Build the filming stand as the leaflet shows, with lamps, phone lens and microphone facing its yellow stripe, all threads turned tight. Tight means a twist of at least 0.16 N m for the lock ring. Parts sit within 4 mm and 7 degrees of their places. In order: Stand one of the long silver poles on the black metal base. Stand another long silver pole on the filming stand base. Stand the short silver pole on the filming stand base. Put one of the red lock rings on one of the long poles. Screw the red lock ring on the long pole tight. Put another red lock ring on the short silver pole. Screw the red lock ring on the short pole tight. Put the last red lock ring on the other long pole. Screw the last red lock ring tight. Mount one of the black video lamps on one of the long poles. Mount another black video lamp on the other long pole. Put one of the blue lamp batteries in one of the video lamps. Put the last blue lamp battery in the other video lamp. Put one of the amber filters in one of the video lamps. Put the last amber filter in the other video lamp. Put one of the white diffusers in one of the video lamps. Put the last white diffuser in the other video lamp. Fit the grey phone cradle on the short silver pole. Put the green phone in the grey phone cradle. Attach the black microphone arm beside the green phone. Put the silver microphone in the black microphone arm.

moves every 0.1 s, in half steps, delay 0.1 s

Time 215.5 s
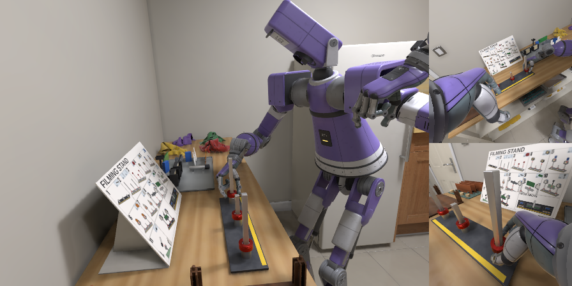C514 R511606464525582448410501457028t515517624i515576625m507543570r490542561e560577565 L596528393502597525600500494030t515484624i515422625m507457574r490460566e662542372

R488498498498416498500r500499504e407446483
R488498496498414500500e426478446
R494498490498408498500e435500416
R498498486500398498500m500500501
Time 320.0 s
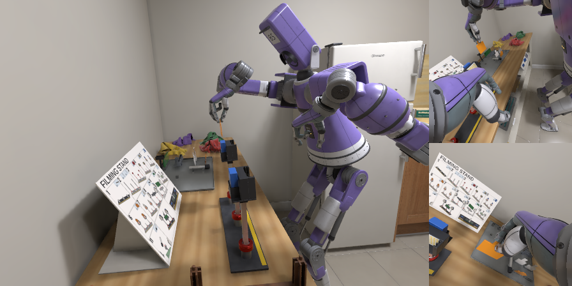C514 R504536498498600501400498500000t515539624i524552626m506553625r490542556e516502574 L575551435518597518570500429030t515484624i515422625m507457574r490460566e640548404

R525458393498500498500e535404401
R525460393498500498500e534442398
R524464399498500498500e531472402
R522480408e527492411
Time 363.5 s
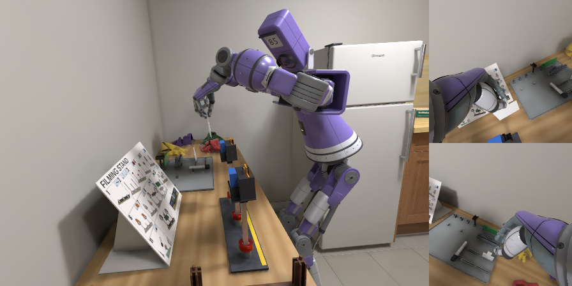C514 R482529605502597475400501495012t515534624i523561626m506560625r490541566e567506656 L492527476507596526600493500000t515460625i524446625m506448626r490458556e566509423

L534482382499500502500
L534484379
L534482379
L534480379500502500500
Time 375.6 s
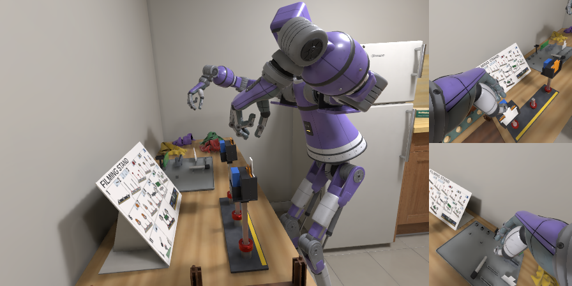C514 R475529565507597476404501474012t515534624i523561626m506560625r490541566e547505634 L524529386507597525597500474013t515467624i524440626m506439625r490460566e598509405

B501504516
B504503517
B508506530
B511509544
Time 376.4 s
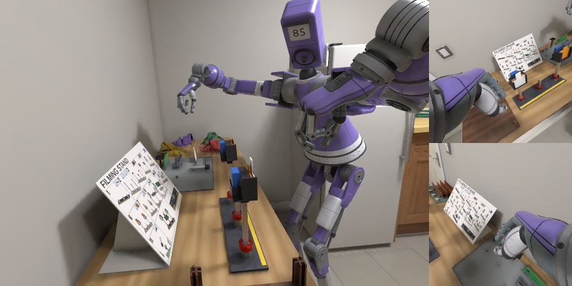C514 R468529528512597478410501456012t515534624i523561626m506560625r490541566e525505609 L550530361502596526600500493013t515467624i524440626m506439625r490460566e619509395

hold
hold
hold
hold
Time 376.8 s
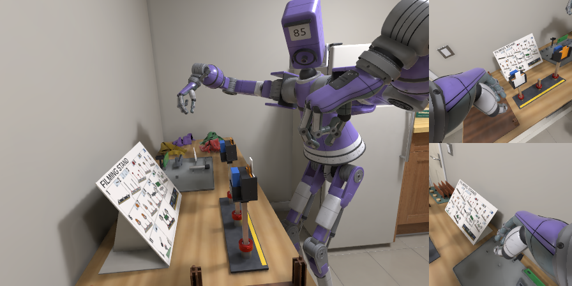C514 R468529528512597478410500455012t515534624i523561626m506560625r490541566e525505609 L551529362502597526600500494013t515467624i524440626m506439625r490460566e620509395

hold
hold
E491499
E469498
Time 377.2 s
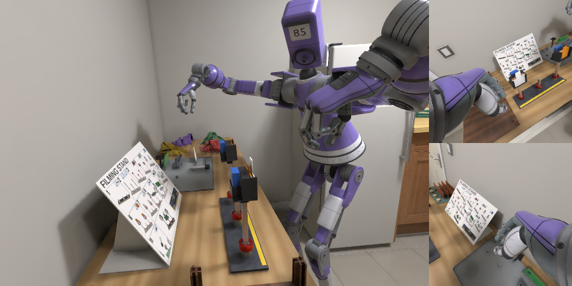C514 R468529528512597478410500455012t515534624i523561626m506560625r490541566e525505609 L551529362502597526600500494013t515467624i524440626m506439625r490460566e620509395

E437497
E404495
E375494
E356492
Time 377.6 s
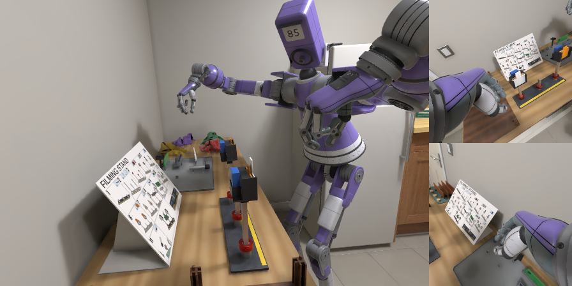C514 R468529528512597478411501455012t515534624i523561626m506560625r490541566e525505609 L551529361502597526600500494013t515467624i524440626m506439625r490460566e620509395

E350492
E358493
E379494
E410495
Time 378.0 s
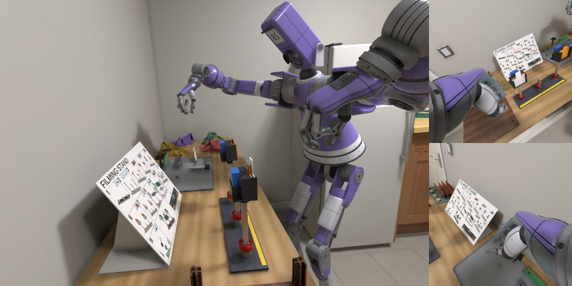C514 R468529528512597478411501455012t515534624i523561626m506560625r490541566e525505609 L551529361502597526600500494013t515467624i524440626m506439625r490460566e620509395

E446497
hold
hold
hold
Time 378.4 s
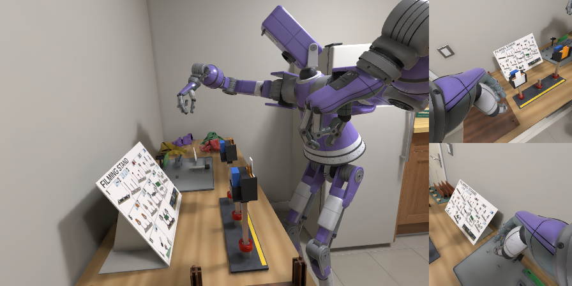C514 R468529528512597478411501455012t515534624i523561626m506560625r490541566e525505609 L551529361502597526600500494013t515467624i524440626m506439625r490460566e620509395

hold
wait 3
R498500502
R493502505
R483504511500502502500
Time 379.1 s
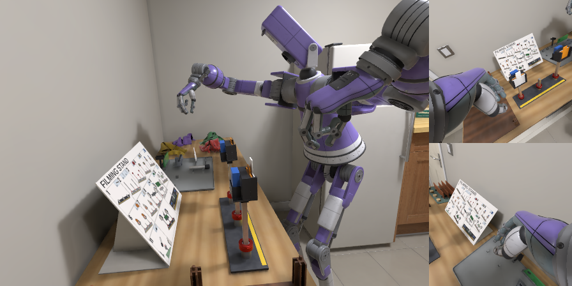C514 R468529528512597478411501455012t515534624i523561626m506560625r490541566e525505609 L551529361502597526600500494013t515467624i524440626m506439625r490460566e620509395

R474506518498504502500e500516500
R468510527498506502500e500524502
R463516536501506504500e503526506
R456518543501508504500e505526507
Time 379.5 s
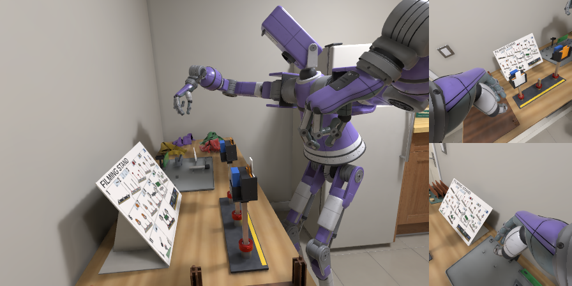C514 R462530533510597477409499458012t515534624i523561626m506560625r490541566e525508609 L551529361502597526600500494013t515467624i524440626m506439625r490460566e620509395

R452526554501510504500e505530507
R449528566503510504500e505534505
R450534580505512503500e510532511
R449540591507516503500e512530512
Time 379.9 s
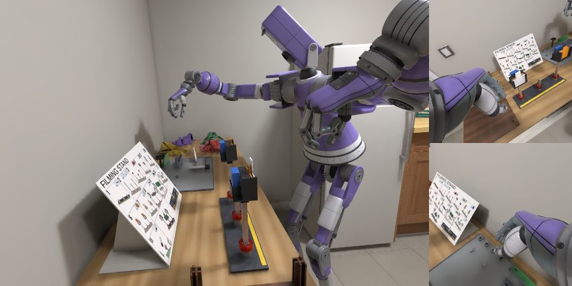C514 R452536545505597477407497464012t515534624i523561626m506560625r490541566e526514611 L551529361502597526600500494013t515467624i524440626m506439625r490460566e620509395

R455542600506516501500e514532512
R462544607508516501500e516528514
R469550614510518500500e517522516
R477550617512518498500e519522515
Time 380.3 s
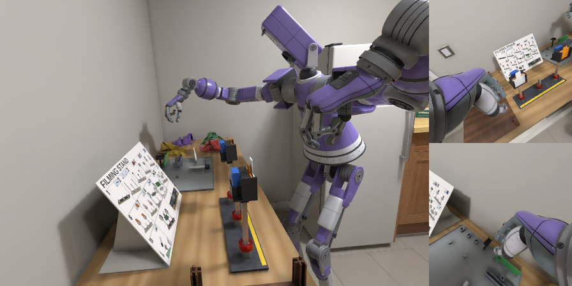C514 R443545567502598482403498475012t515534624i523561626m506560625r490541566e529521613 L551529361502597526600500494013t515467624i524440626m506439625r490460566e620509395

R486546619514516498500e519520515
R493544612514516498500e516518514
R498540609514516496500e518514513
R505534598514512496500e516508512
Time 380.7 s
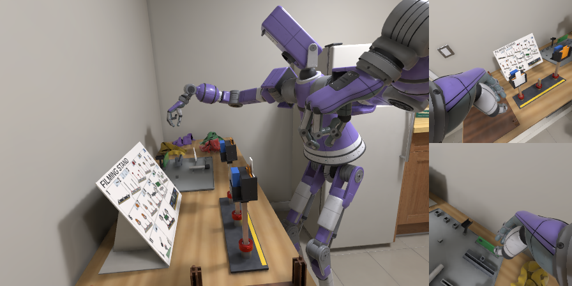C514 R440555592503599490401501488012t515534624i523561626m506560625r490541566e533525616 L551529361502597526600500494013t515467624i524440626m506439625r490460566e620509395

R507530588512510496500e514508510
R509524575510510497500e514506510
R509520557510508497500e513504508
R508510541508506499500e507500507
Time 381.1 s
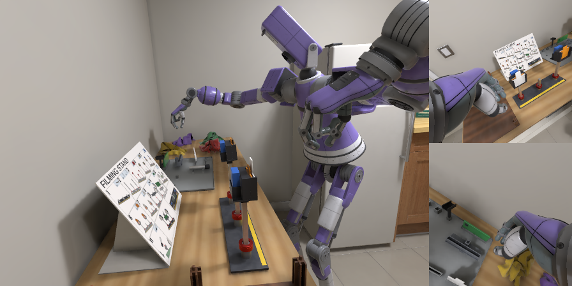C514 R442561611505600498400505495012t515534624i523561626m506560625r490541566e536527619 L551529361502597526600500494013t515467624i524440626m506439625r490460566e620509395

R506506523
hold
R500502502
R500500500
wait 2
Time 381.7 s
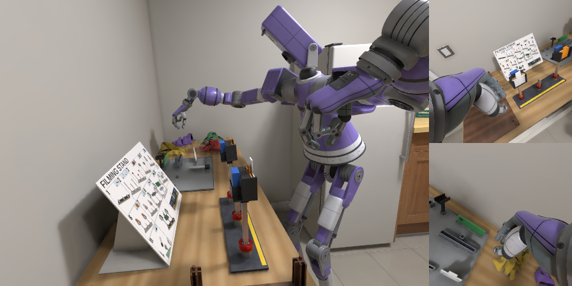C514 R443562615505600500400505497012t515534624i523561626m506560625r490541566e537527620 L551529361502597526600500494013t515467624i524440626m506439625r490460566e620509395

hold
R515518492t500496500i500503500m500503500
R528538486500500498500
R533544481t500497500e534480527
R529536479e529502518
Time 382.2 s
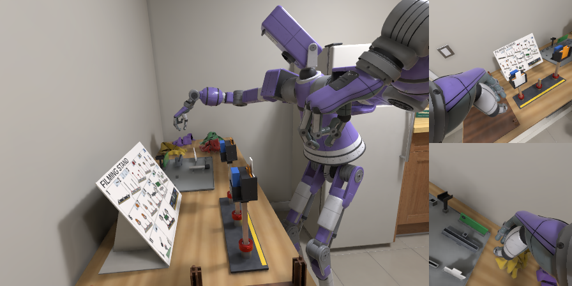C514 R446566614506600500400506497016t515531624i523563626m506563625r490541566e541524623 L551529361502597526600500494013t515467624i524440626m506439625r490460566e620509395

R529536479e524528511
R530538483
R540550482
R553564474
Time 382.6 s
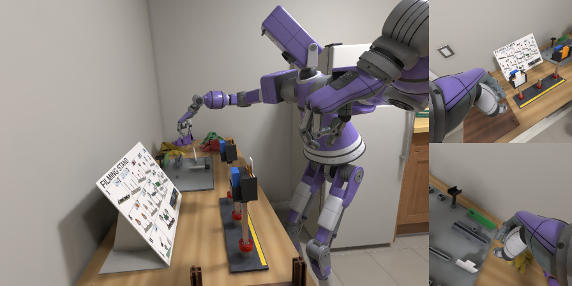C514 R452574609506600500400506497018t515530624i523563626m506563625r490541566e546529626 L551529361502597526600500494013t515467624i524440626m506439625r490460566e620509395

R552570472
R537562480502500498500
R519544489
R505520495
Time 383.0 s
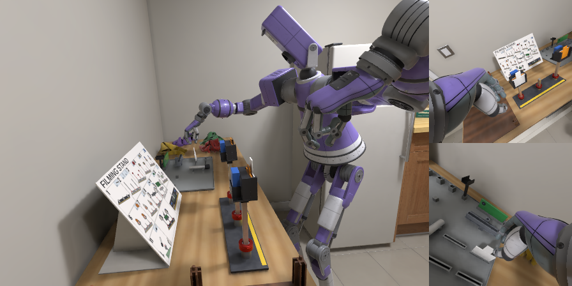C514 R462587604506600500400506497018t515530624i523563626m506563625r490541566e555541626 L551529361502597526600500494013t515467624i524440626m506439625r490460566e620509395

hold
hold
R496512499499498496500
R492522499499498492500
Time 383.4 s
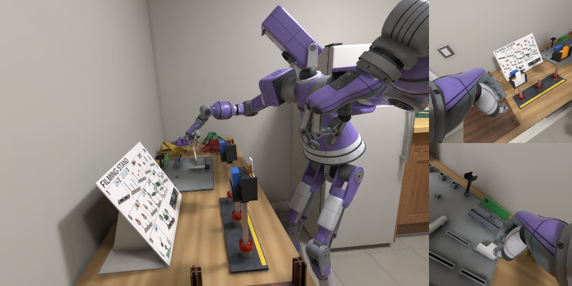C514 R463590604507600501400507497018t515530624i523563626m506563625r490541566e555542626 L551529361502597526600500494013t515467624i524440626m506439625r490460566e620509395

R494528501
R498526500
R500518500
hold
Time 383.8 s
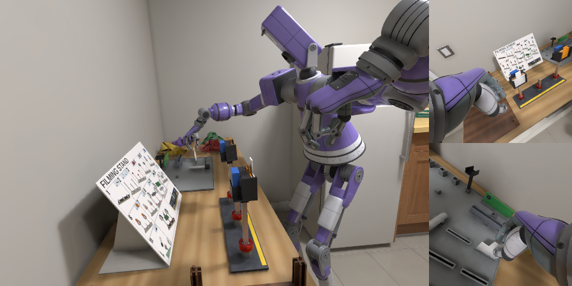C514 R462595604510599500401510496018t515530624i523563626m506563625r490541566e553542625 L551529361502597526600500494013t515467624i524440626m506439625r490460566e620509395

hold
Rt500503500i500497500m500497500
Rt500505500i500494500m500495500
Rt500505500m500495500
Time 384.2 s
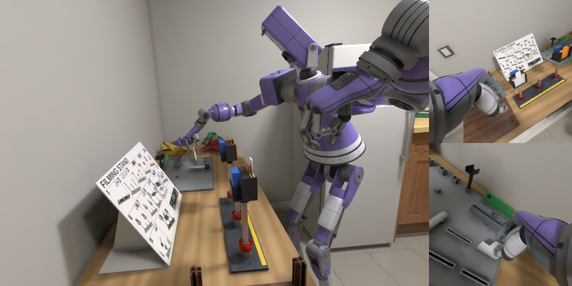C514 R462596604510599500401510496016t515532624i524562626m506562625r490541566e553542625 L551529361502597526600500494013t515467624i524440626m506439625r490460566e620509395

Rt500505500i500494500m500495500
Rt500504500i500494500m500495500
Rt500504500i500494500m500495500
Rt500504500i500495500m500495500
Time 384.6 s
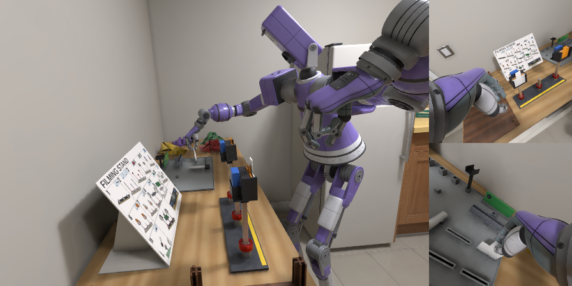C514 R462596604510599500401510496003t515537624i524555626m506555626r490541566e553542625 L551529361502597526600500494013t515467624i524440626m506439625r490460566e620509395

Rt500501499i500498499m500499499
Rt500506498i499496498m500498498r500500499
Rt501510496i498494497m500497497r500500497
Rt502513495m500496498
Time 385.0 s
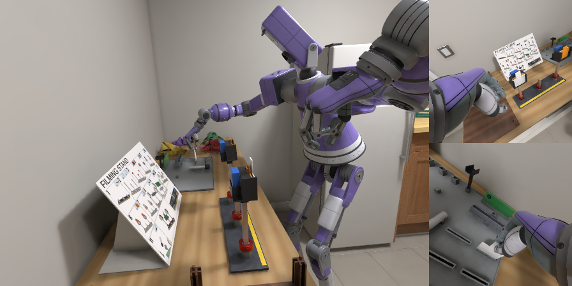C514 R462596604510599500401510496000t515537625i523551626m506552624r490541566e553542625 L551529361502597526600500494013t515467624i524440626m506439625r490460566e620509395

R500492502t502514495m500496499r500500497
R500482500r500500497
R500470500t501513496
R502466500r500500497
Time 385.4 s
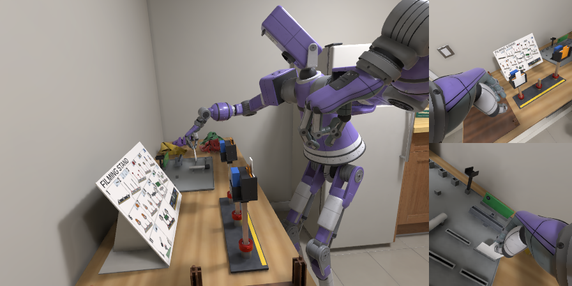C514 R462593604510600500401510496000t515537624i523550626m506551624r490541561e553541625 L551529361502597526600500494013t515467624i524440626m506439625r490460566e620509395

R500476500
R500492500t503513496i500498499r500501497
hold
hold
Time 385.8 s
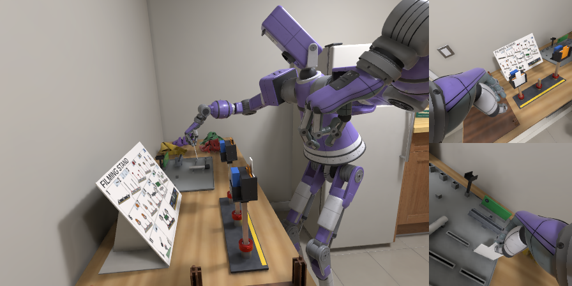C514 R462589604510599500401510496000t514537624i523550625m507552625r490541558e553540626 L551529361502597526600500494013t515467624i524440626m506439625r490460566e620509395

R509486476m499495498r500501498
R518472449
R528458421502502500500
R536448404502502502500e490478503
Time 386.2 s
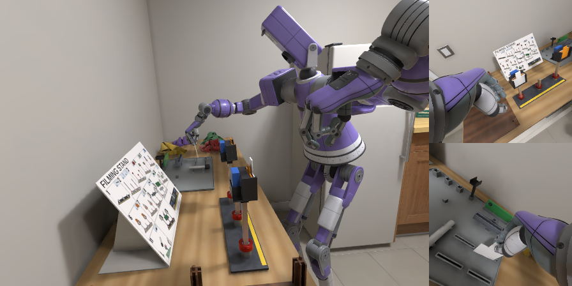C514 R464586597510599500401510497000t514537624i523550625m506552625r490542556e553540626 L551529361502597526600500494013t515467624i524440626m506439625r490460566e620509395

R540442393500502502500e480466501
R539446397500502500500
R529458423500502500500
R520472448
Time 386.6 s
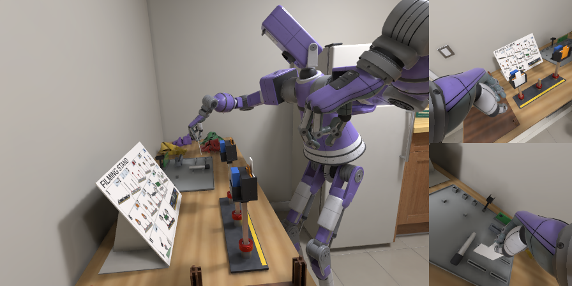C514 R472574575508600502400508498000t514537624i523550625m506552625r490542556e549533626 L551529361502597526600500494013t515467624i524440626m506439625r490460566e620509395

R514478457
R514478459500500500500
R515480463e481470493
R519474453500502500500i500499499m500495497r500501500e476550475
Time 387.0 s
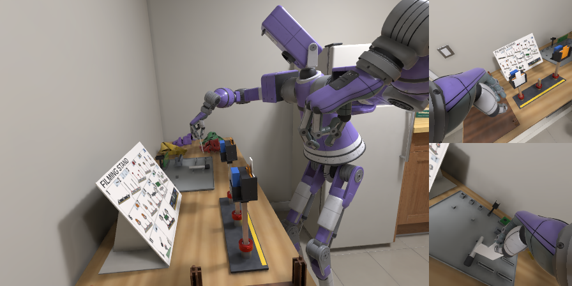C514 R475569567508600502400508499000t514537624i523550625m506552625r490542556e544522625 L551529361502597526600500494013t515467624i524440626m506439625r490460566e620509395

R526464429498502500500e460596449
R531452408
R535448400502500502500e429554416
R538444393502502502500e420516411
